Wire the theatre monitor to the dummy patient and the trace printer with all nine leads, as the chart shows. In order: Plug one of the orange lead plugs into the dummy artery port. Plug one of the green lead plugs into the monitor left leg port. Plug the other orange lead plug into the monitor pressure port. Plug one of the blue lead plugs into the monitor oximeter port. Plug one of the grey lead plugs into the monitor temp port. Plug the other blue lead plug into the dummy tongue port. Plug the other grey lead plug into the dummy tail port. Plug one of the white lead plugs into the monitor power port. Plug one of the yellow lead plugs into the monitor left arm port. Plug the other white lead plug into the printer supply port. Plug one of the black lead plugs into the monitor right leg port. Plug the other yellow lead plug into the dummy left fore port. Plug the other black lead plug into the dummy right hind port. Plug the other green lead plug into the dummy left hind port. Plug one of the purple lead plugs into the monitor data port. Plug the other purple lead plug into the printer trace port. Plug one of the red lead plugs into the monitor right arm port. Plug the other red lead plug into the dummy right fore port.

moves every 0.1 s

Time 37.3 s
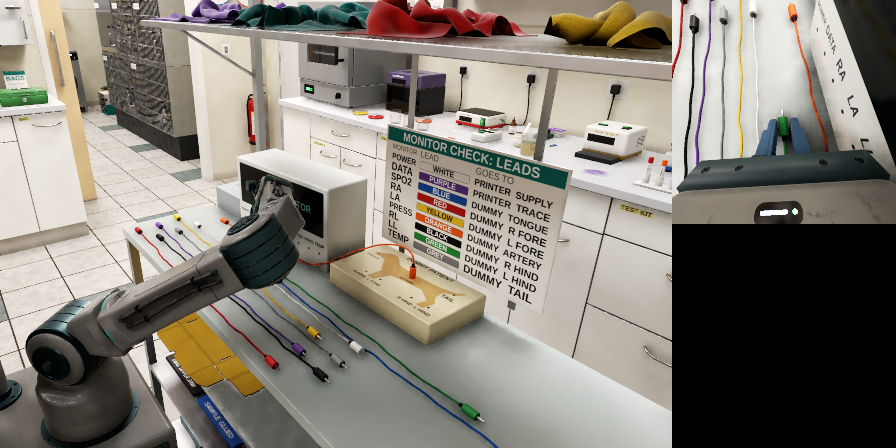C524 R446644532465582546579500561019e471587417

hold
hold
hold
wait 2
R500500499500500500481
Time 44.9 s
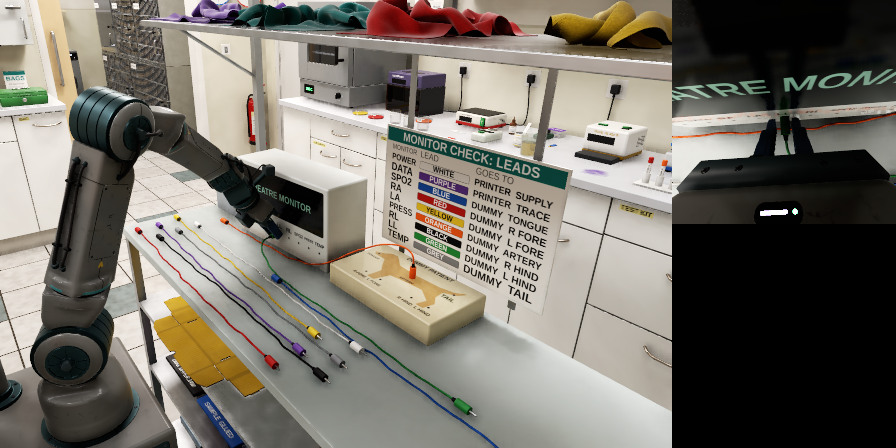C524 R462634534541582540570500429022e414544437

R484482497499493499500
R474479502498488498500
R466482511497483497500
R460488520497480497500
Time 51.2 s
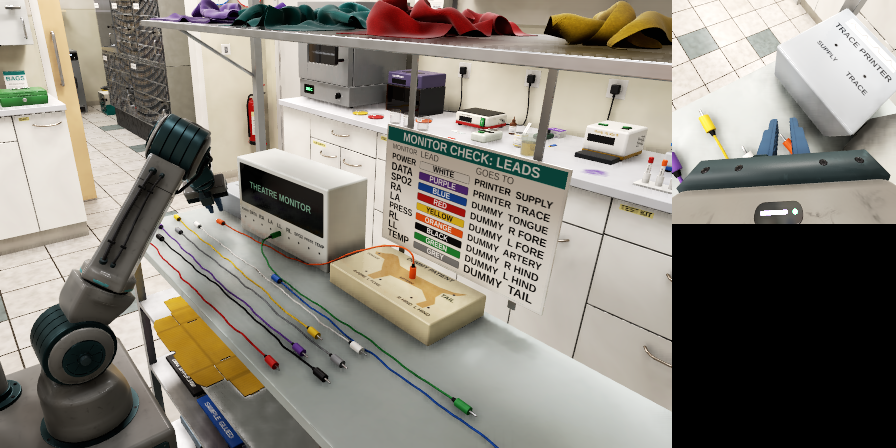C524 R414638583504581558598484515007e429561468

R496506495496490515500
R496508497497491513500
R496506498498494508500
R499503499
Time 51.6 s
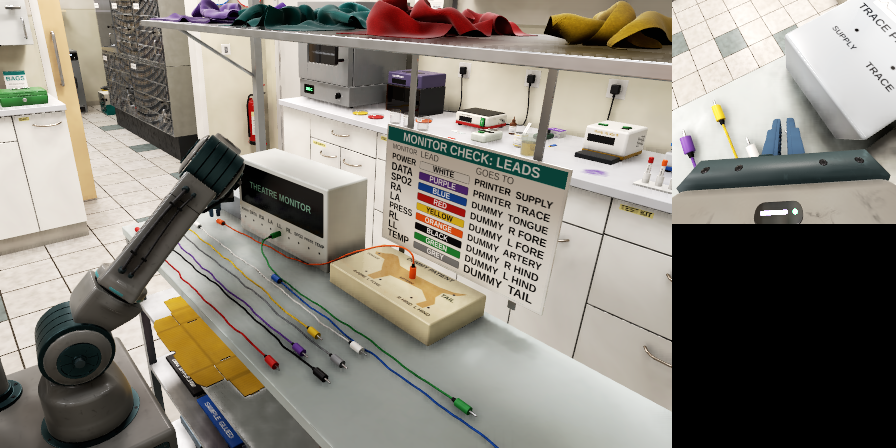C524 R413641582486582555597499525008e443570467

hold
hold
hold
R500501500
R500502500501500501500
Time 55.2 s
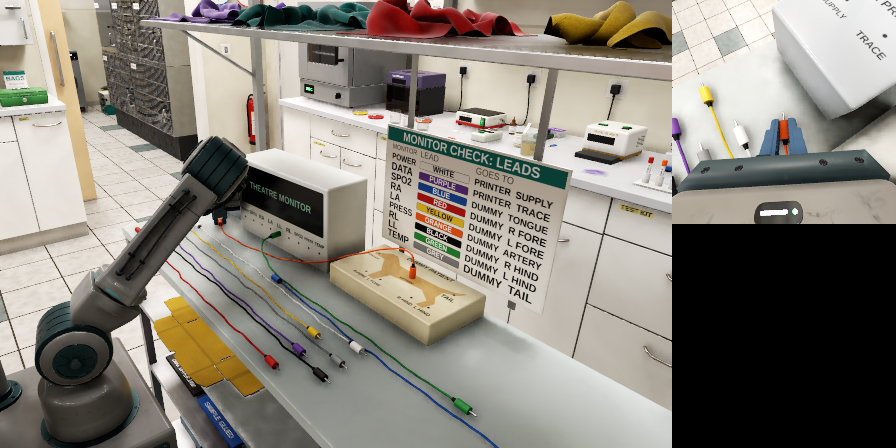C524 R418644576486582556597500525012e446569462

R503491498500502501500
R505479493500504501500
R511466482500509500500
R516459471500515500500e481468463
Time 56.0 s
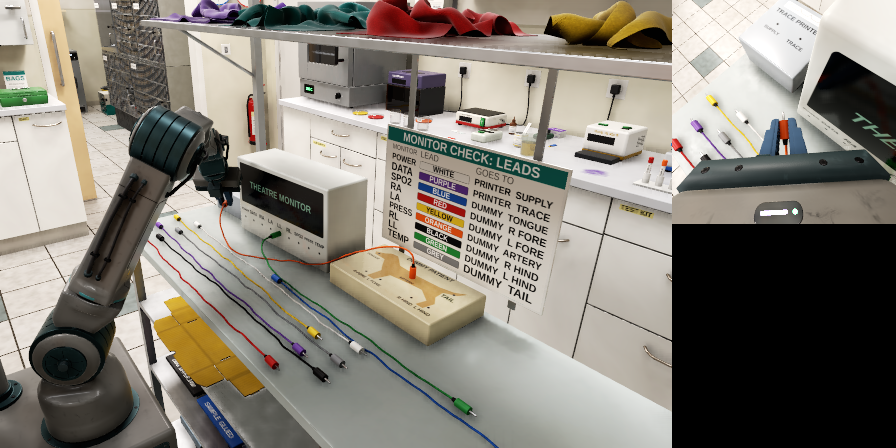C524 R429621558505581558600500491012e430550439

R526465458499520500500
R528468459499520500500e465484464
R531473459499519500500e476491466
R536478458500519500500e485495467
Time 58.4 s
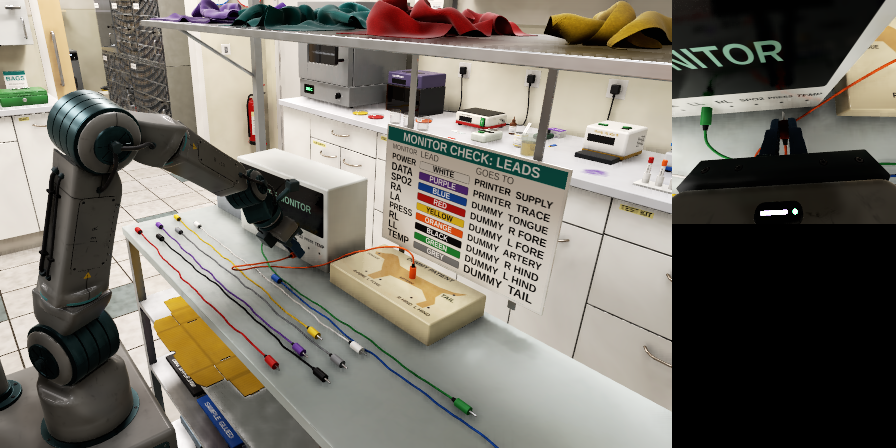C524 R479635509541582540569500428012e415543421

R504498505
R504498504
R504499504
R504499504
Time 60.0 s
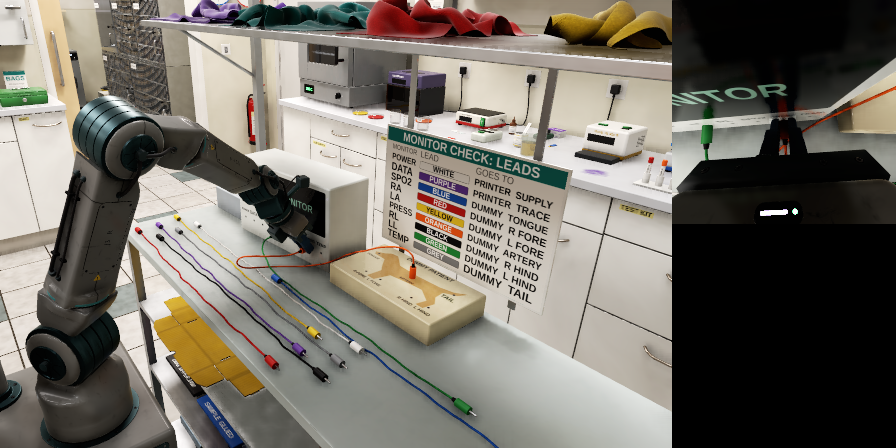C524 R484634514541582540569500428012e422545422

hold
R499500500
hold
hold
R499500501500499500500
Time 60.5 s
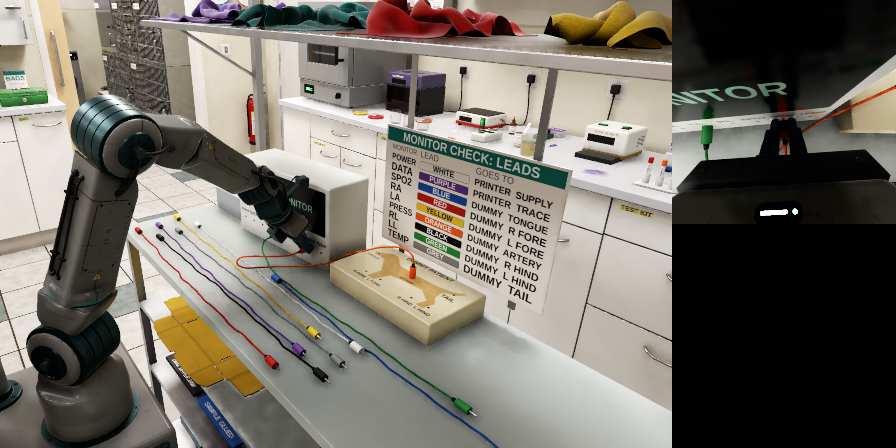C524 R484634514542581540569500428012e421545423

R500500501
hold
hold
R501500503
R502500504
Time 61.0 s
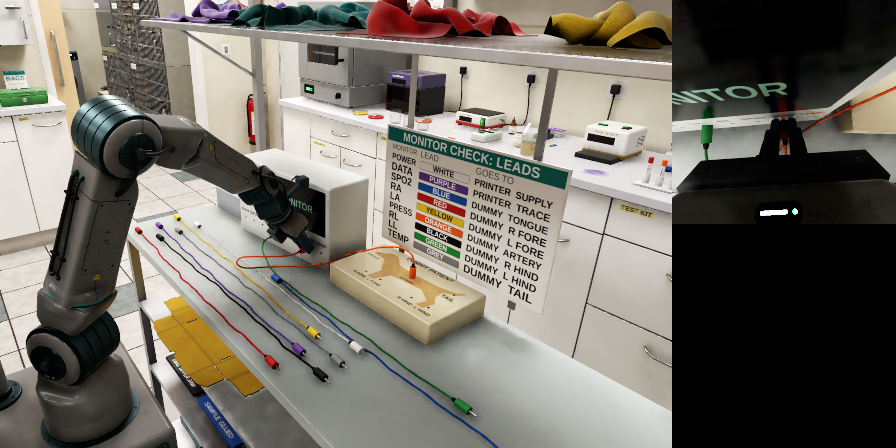C524 R484634514542581540570500428012e421545423

R504500505
R505500506
hold
R505500506
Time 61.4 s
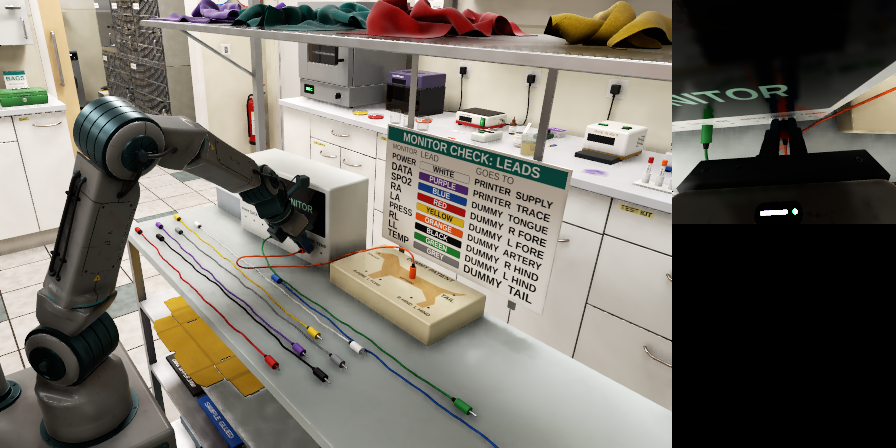C524 R484634514541582539570500428012e423545423

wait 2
R502500504
R500500501501500499510
R500500501501500499507
R499500502
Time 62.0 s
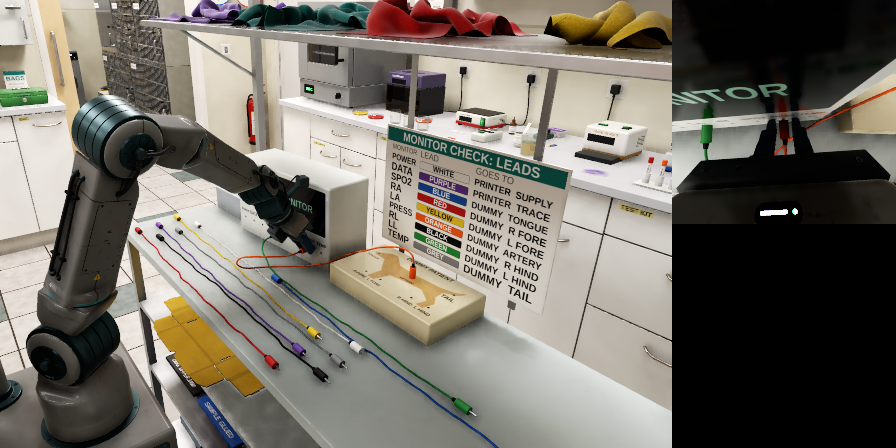C524 R484634514541582540570500428018e421545423

hold
R500500499
R498500497501500500500
R496501495
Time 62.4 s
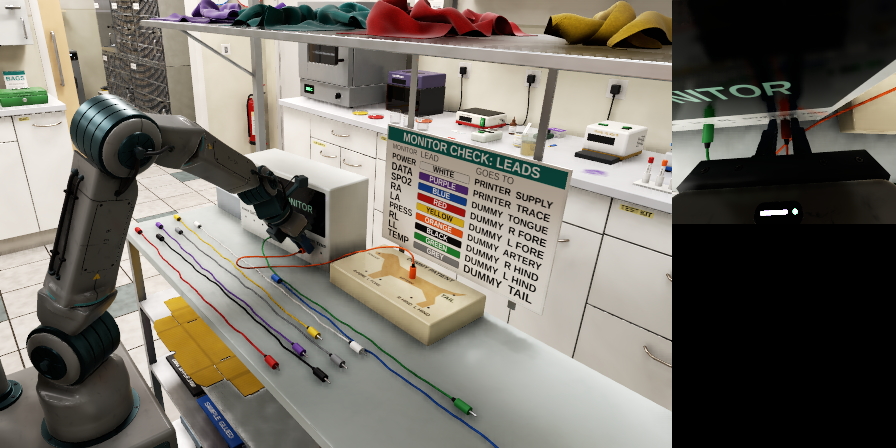C524 R483634514541581541570500429019e421545423

R497501495
hold
hold
R500500500500500499481
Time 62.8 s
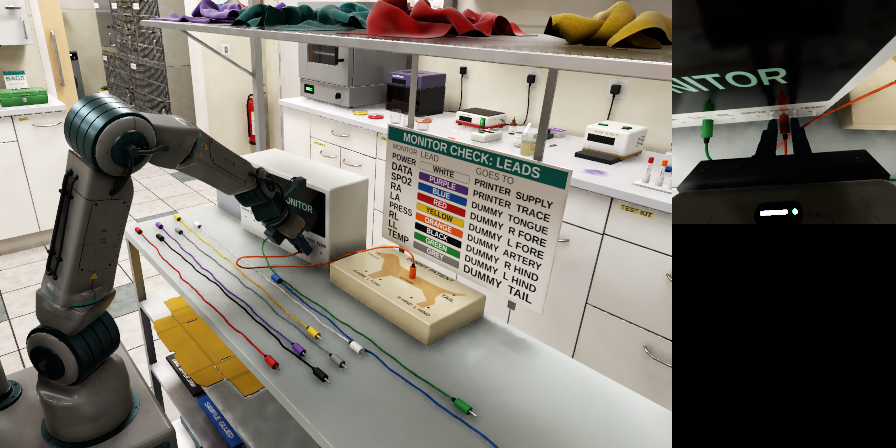C524 R483635513542581541570500429019e419544422

hold
R499500501500500500500
hold
hold
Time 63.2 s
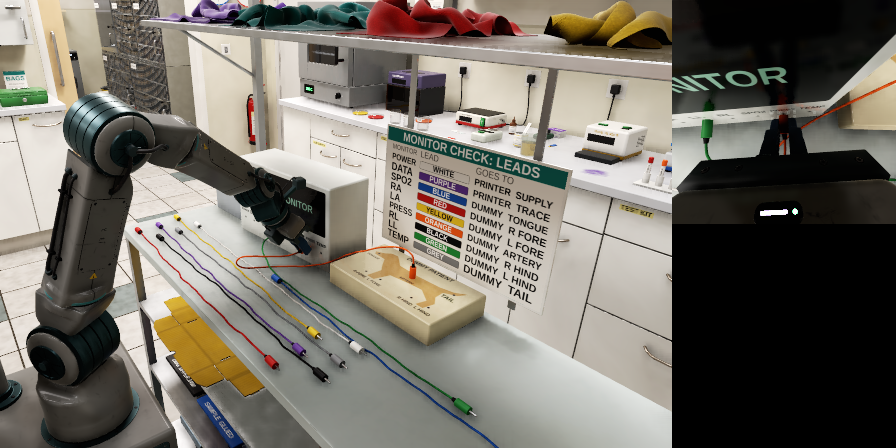C524 R483635513542581541570500428012e419544422

hold
R501499501
R502499503
R504499504
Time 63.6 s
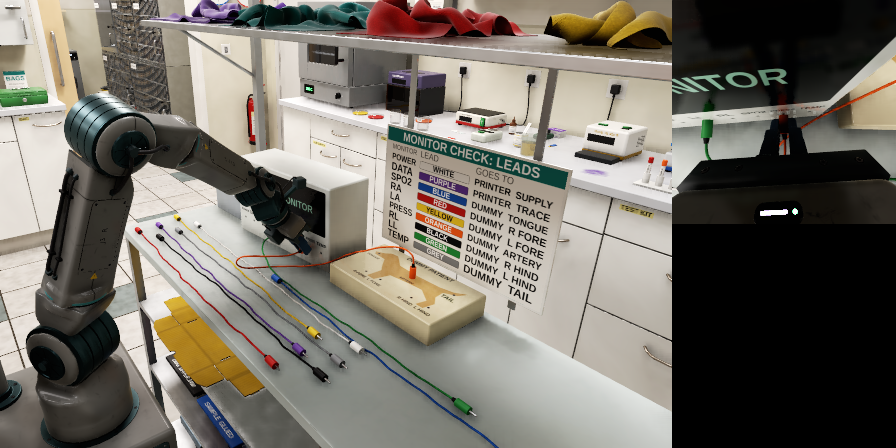C524 R483635513542581540570500428012e419544422

R506499506
R507499507
R507499508
R500500501501500500500
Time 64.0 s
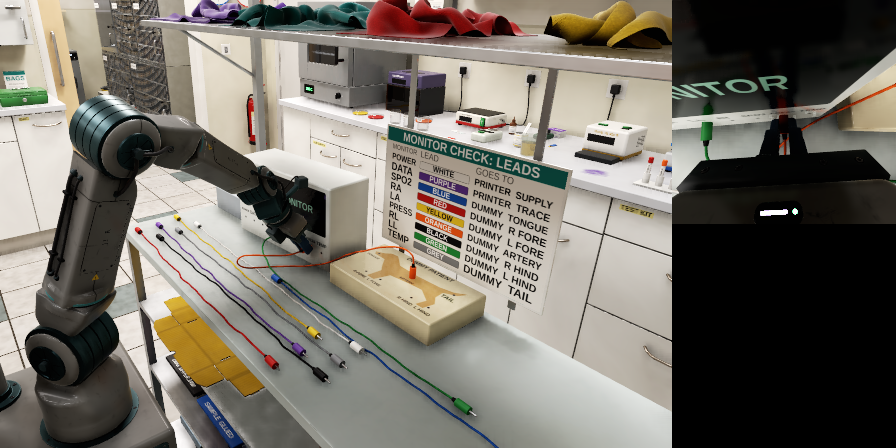C524 R483635514541582540570500428012e421545423

hold
hold
hold
hold
hold
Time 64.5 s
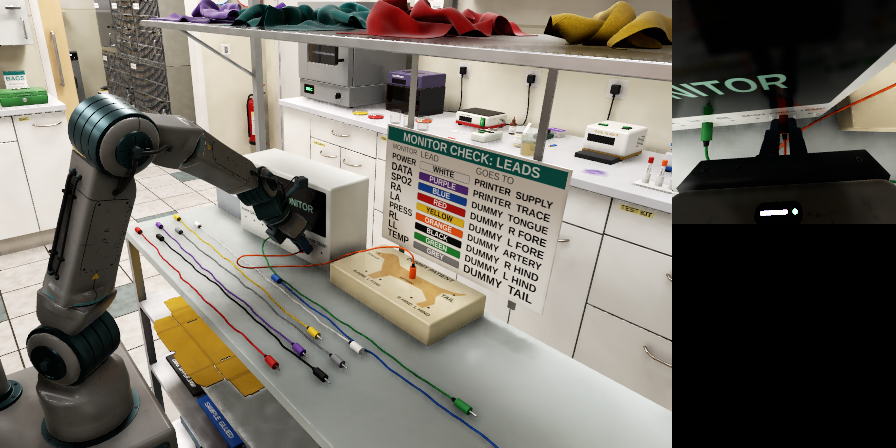C524 R483635514542582540569500428012e420545423

R500499502501499499500
R501499502
hold
hold
R500499501
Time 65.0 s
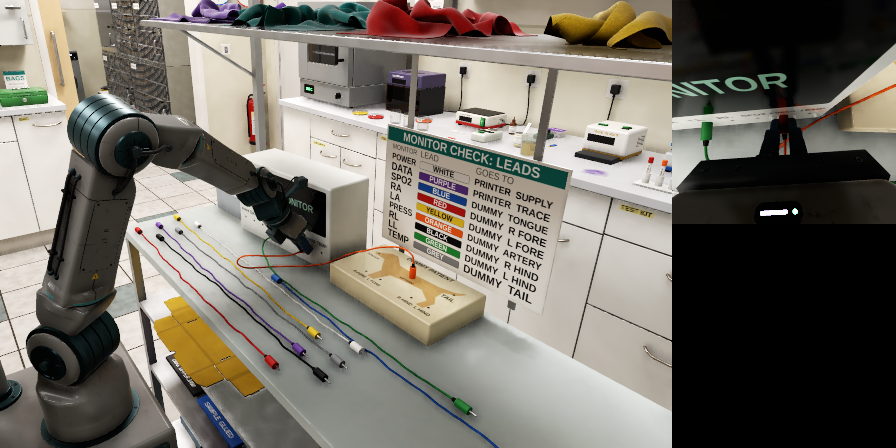C524 R483635514542581541570500428012e420545423

R499499500
R498499500
hold
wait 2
R500500500500500500500
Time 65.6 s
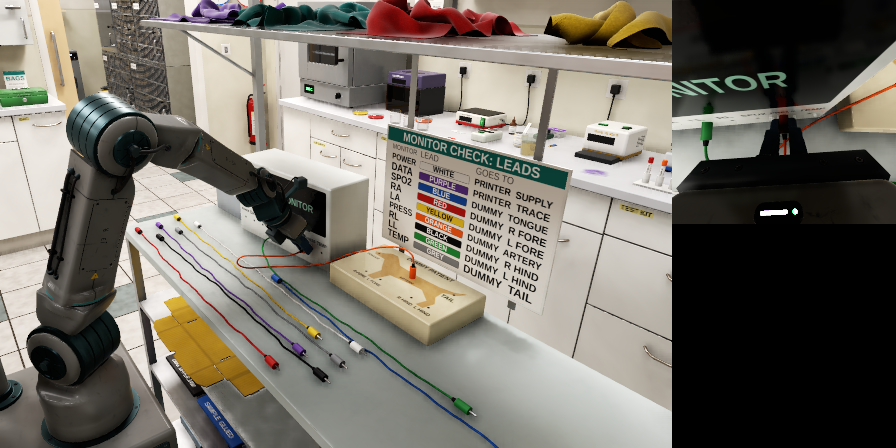C524 R483635514542581541570500428012e419544423

hold
hold
hold
R499500500500500500510
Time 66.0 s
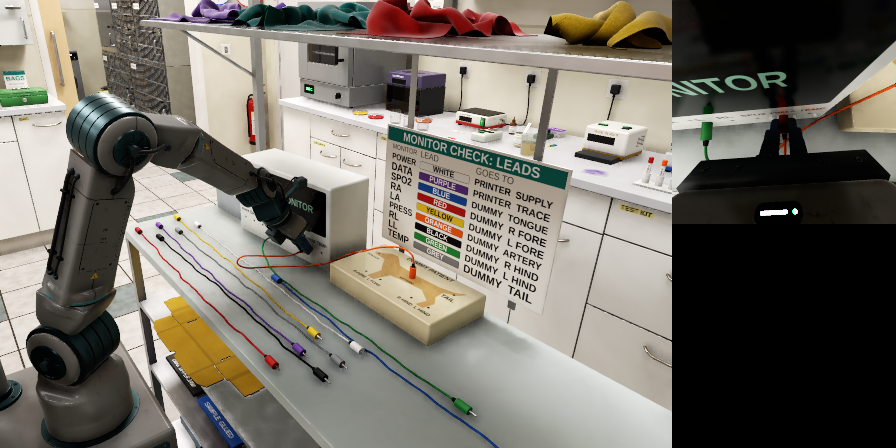C524 R483635514542581541570500428012e419544423

hold
hold
hold
R500497499500498500500
R497491497500492501500
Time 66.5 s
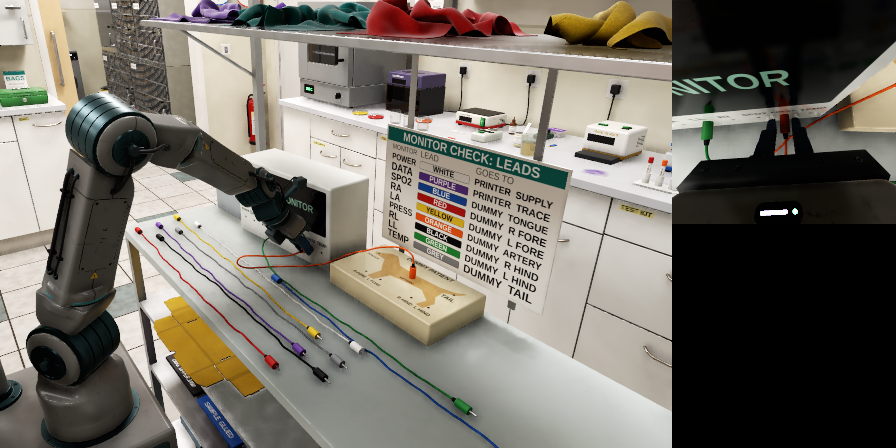C524 R483634514542581541570500429022e419544423

R495486495500486501500
R495486495500482501500
R495488498500481500500
R496491499500480500500
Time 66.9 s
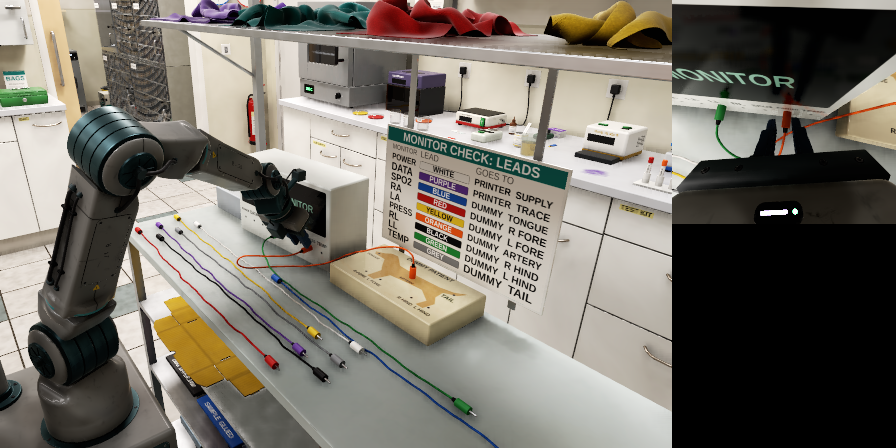C524 R481629512531581549584500446022e427548410

R496493498500480500500
R495494496500480501500
R493495495500480501500
R490496493500480500500
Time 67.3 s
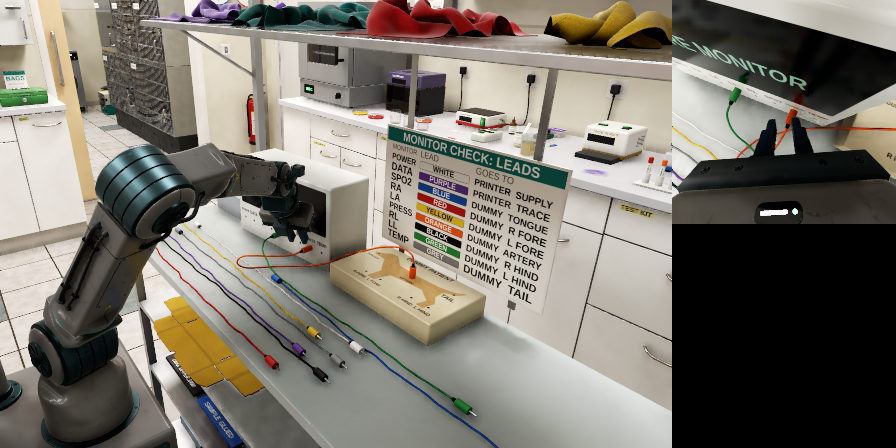C524 R479626510516581556596500471022e440558397

R489498490500480500497e527531475
R485501487500480500500e524531475
R483503486499480501500e522530478
R483504486499480500500e519528482
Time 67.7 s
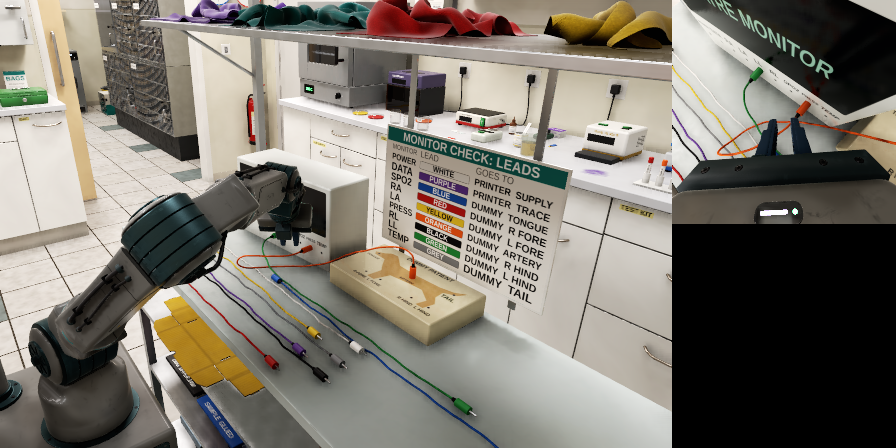C524 R473626506501581558600500499019e449570387

R485504488500481500500
R487504490500481501500
R488504492499480501500
R490504494499480500500
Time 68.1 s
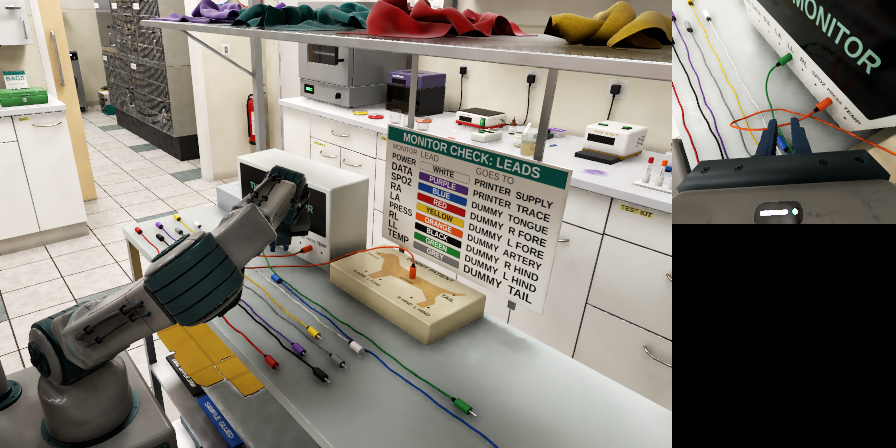C524 R468628501485582556597500526019e456581383

R491504495500480500500
R492505496500480500500
R494507498500481500500
R495510500499483500500
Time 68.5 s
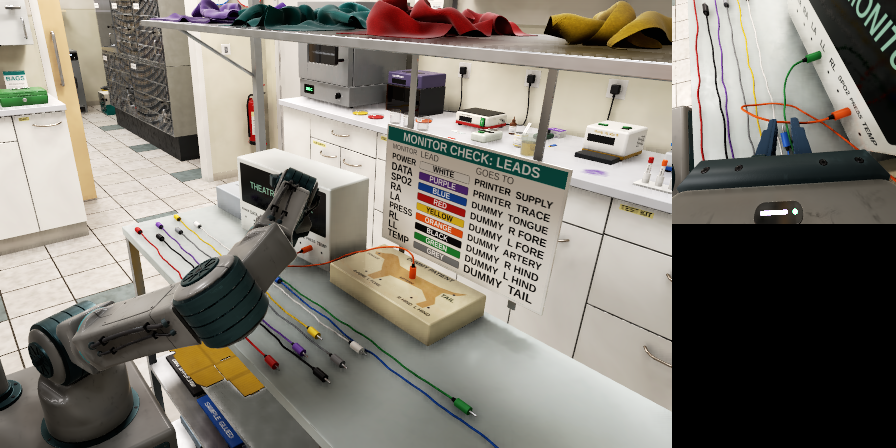C524 R465630500471582549586500551019e464590385

R496510501499487500500
hold
R499502500500498500500
hold
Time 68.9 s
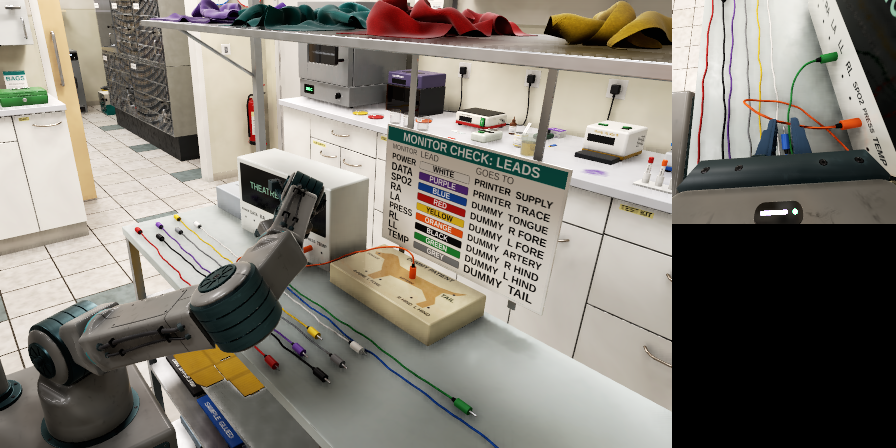C524 R464633500465582545579500561019e467593388

hold
R494505504500501500481
R489511508e503504503
R489517507e505507504
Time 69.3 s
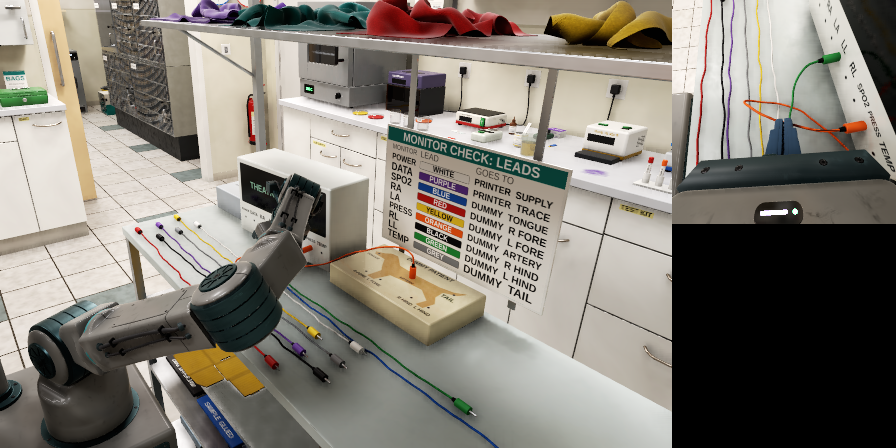C524 R462635501465582545580500560000e467593388

R494517504e504507501
R498511501e502503499
Re500501499
hold
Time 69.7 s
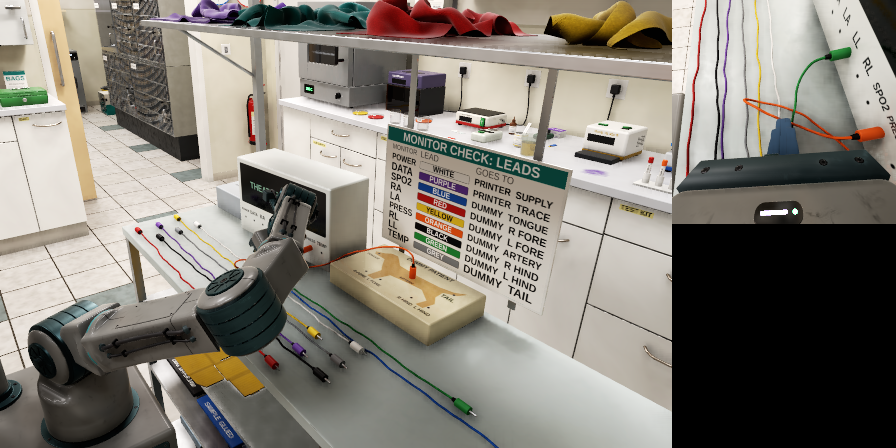C524 R460639502465582545580500561000e468595389

hold
hold
hold
R500501500
R500503499501500500500
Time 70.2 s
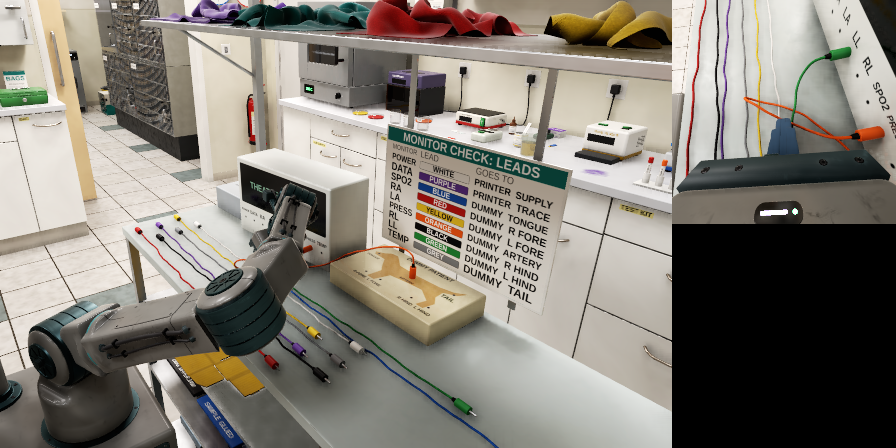C524 R460640502465582545580500560000e468595389

R500505499
R500506500
R499507501
R500506501
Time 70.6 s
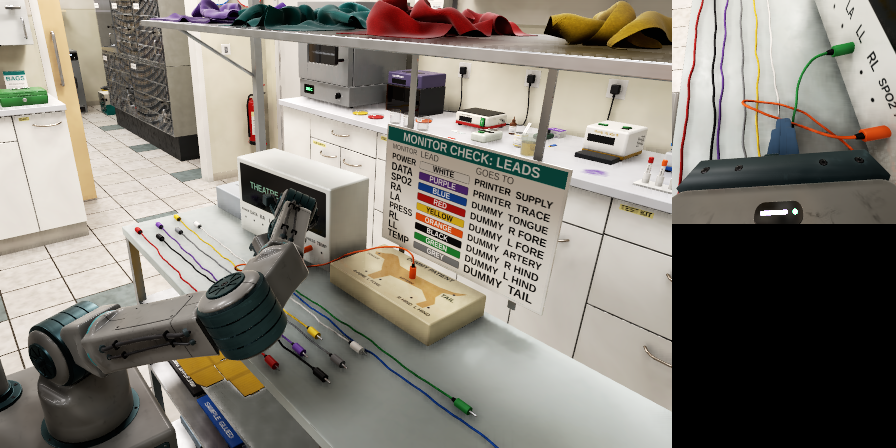C524 R460642502465582546580499560000e468596388

R501504501
R502502501
R502503501
R501505500
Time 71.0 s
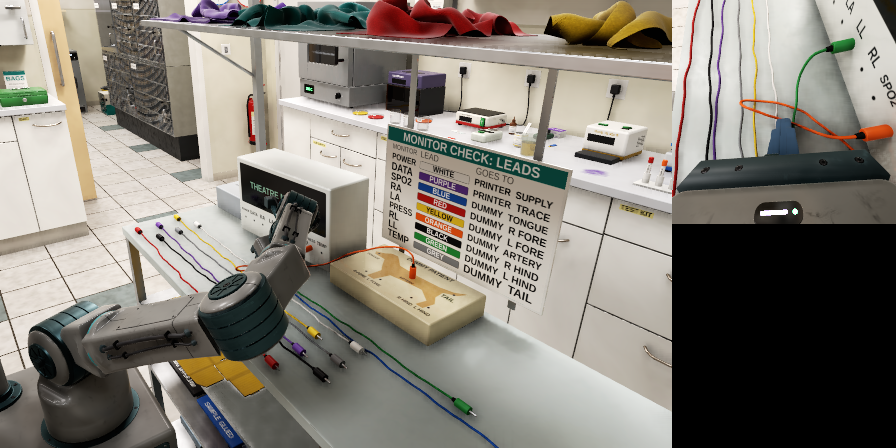C524 R461643503465582546580500560000e469597388

R500506500
R499506500
R500500500
hold
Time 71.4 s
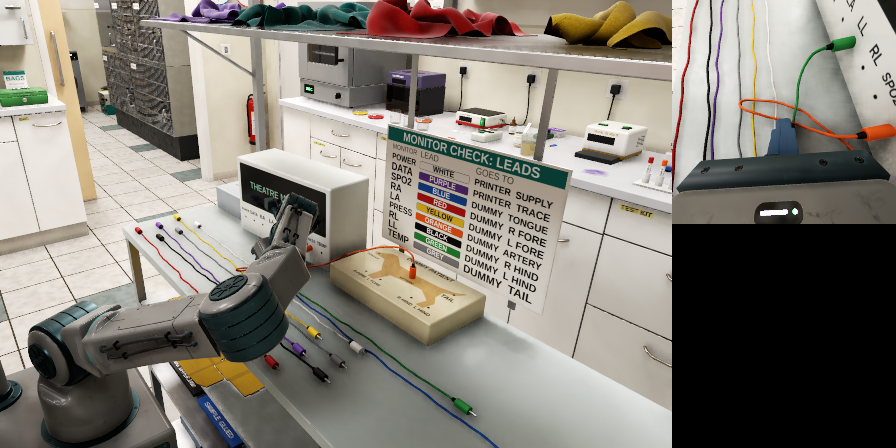C524 R461644503465582546580500560000e469598388

hold
hold
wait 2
R500500500500500500521
hold
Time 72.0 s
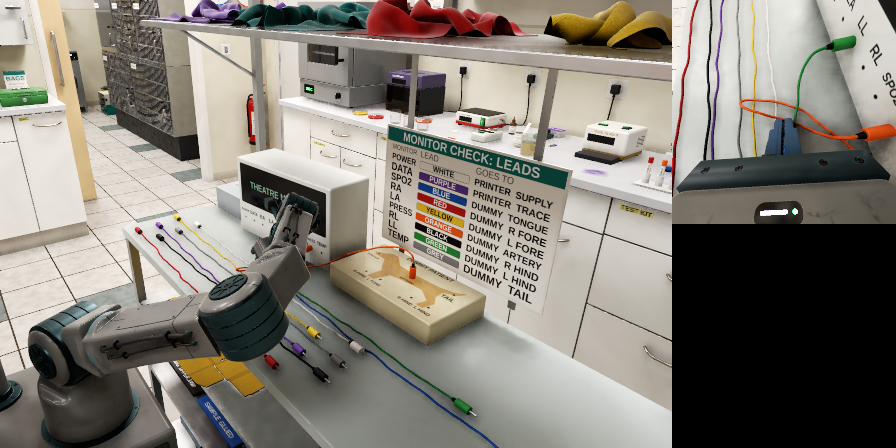C524 R461644503465582546580500560002e469597388

hold
hold
hold
R506500492499499500500
R513500484
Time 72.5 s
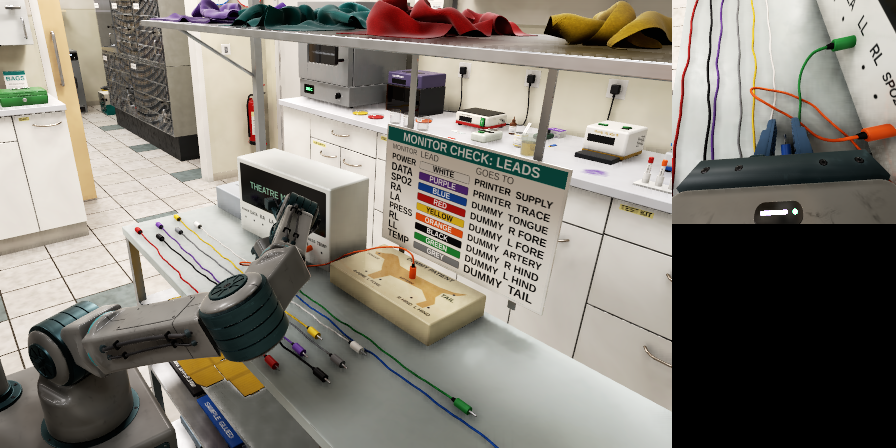C524 R461644502465582546579500561021e469598388

R517500480
R514500482
R508500489
hold
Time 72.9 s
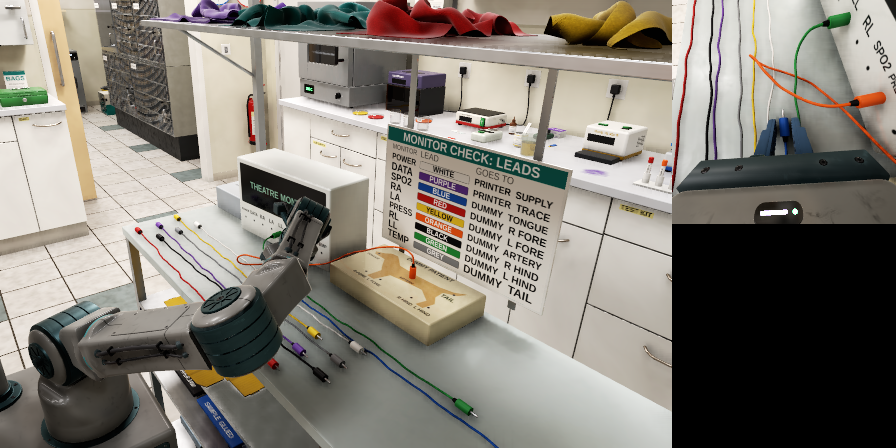C524 R467644495465582545579500561021e467599383

hold
hold
hold
R500500500500500500479
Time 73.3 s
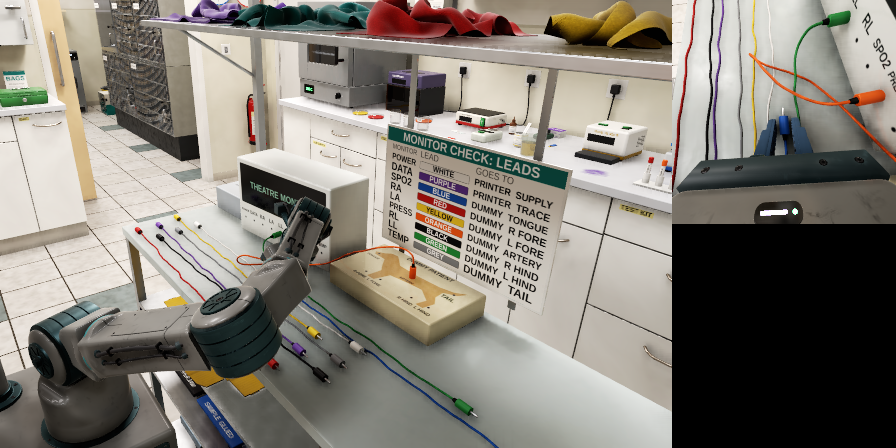C524 R467644495465582545579500561021e467599383

hold
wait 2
R500499500500501500500
R497491497500505500500
R493483494500511500500
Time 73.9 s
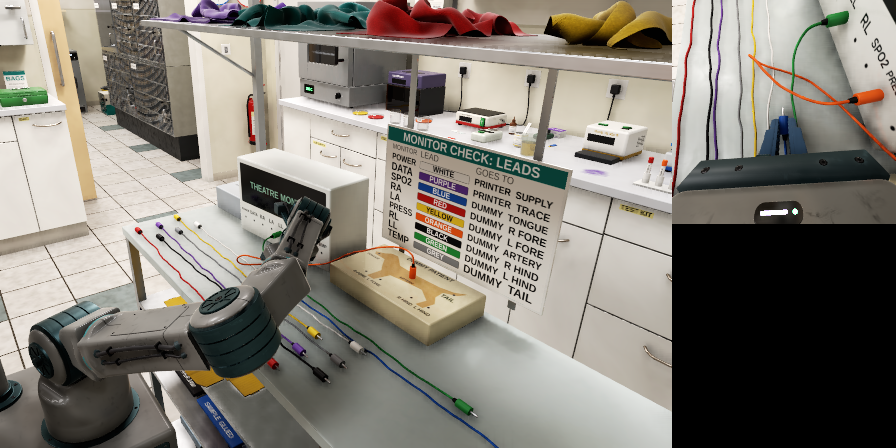C524 R467643495466582546581500559012e466598382

R490479492500516500500
R490480493500518500500e475475482
R491480497500519500500e474473487
R493480501500519500500e474471493
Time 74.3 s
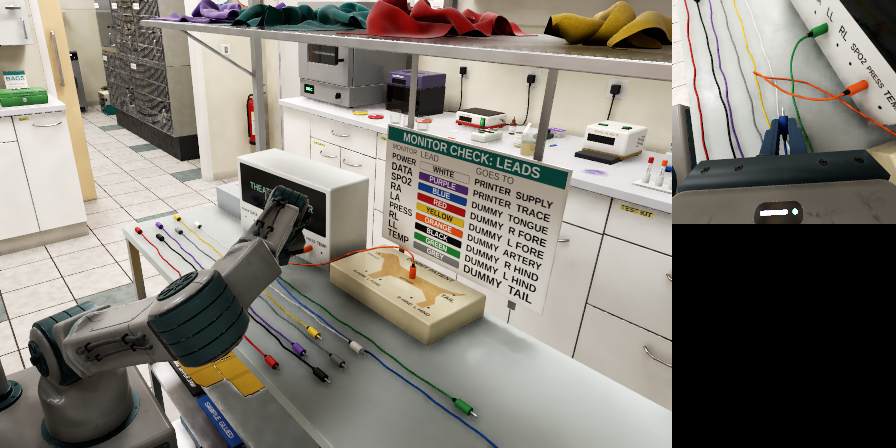C524 R463635492478582553592500538012e456588375

R497480508500519500500e475468501
R501481514500520500500e477466509
R505482520500520500500
R508485524500520500500
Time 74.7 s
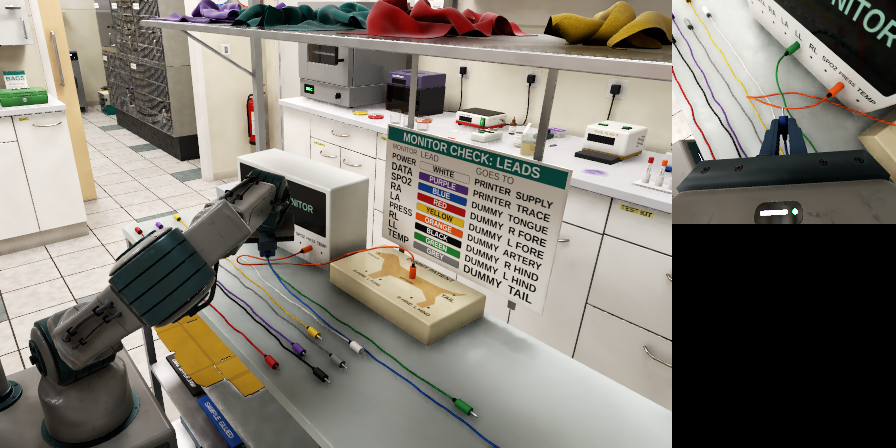C524 R463627497493582556599500512012e447574378

R511490526501519500500
R511495525501520500500
R510499522500520499500
R509502519500520499500
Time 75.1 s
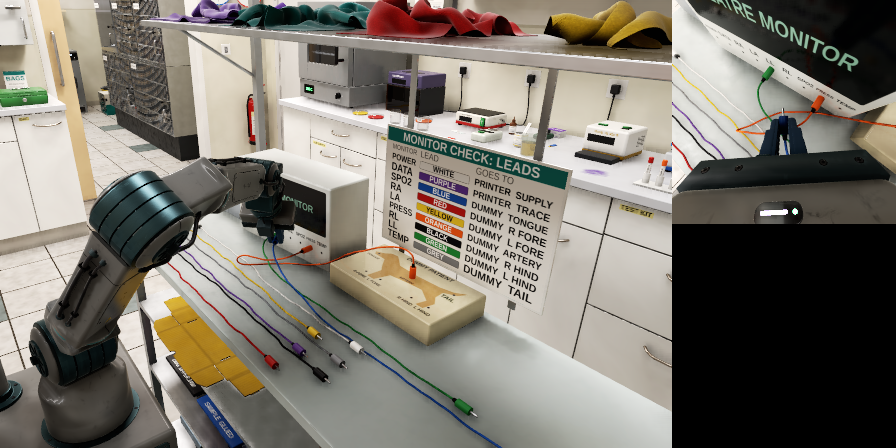C524 R467624507509582556599500484012e438560390

R508506516500520500500
R506508512500520500500
R504510510500520500500
R504511508500520499500
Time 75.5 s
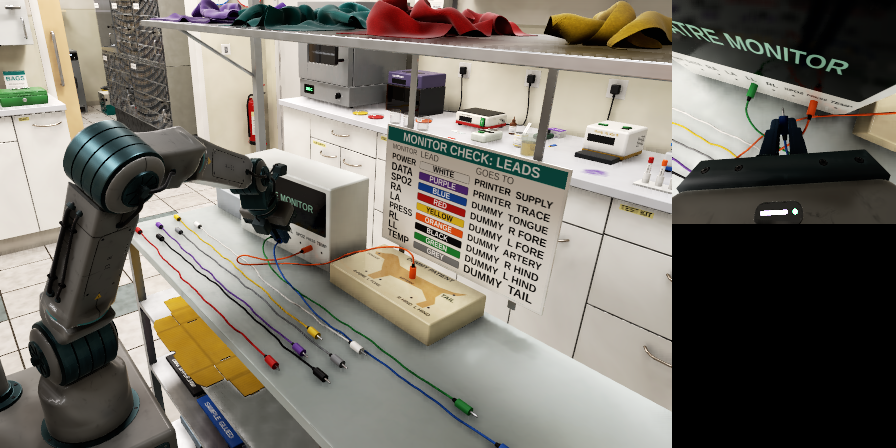C524 R470627512524582552591501458012e426549405

R504512506500520499500
R503512504500519499500
R503513504500517500500
R505513505500515500500
